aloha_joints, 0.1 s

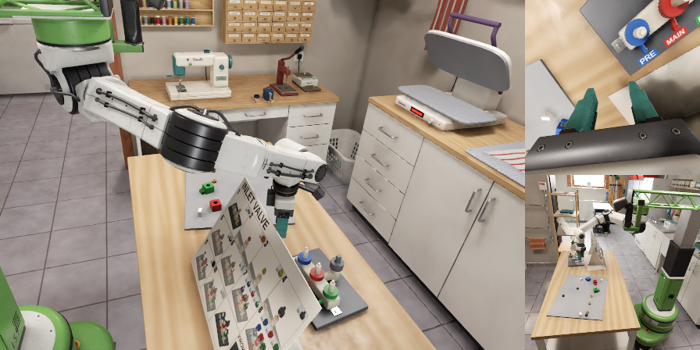R joints 62 93 -116 91 -88 64 47, 781 -152 117, 0 0 -100, -33 -94 0, 49. Torso joints 564. Base. Camera 466 -865 769, 28 80 -53, 95 -29 7
[1.090, 1.619, -2.028, 1.597, -1.535, 1.111, 0.825, 0.52, 0.564, 0.000, 0.000, 0.000]

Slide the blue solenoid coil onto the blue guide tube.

[1.067, 1.619, -2.032, 1.657, -1.559, 1.106, 0.581, 0.52, 0.564, 0.000, 0.000, 0.000]
